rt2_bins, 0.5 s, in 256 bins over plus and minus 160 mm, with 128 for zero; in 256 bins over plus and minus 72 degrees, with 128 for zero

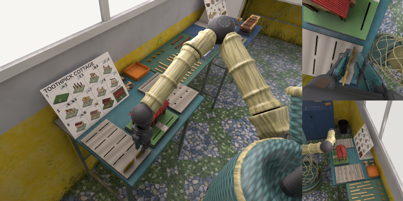R 530 28 77, 0 -1 -100, -100 -9 0, 21. Camera 193 370 890, 45 -52 -72, -74 -68 3

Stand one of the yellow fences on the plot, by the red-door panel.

0 128 128 125 128 128 128 207
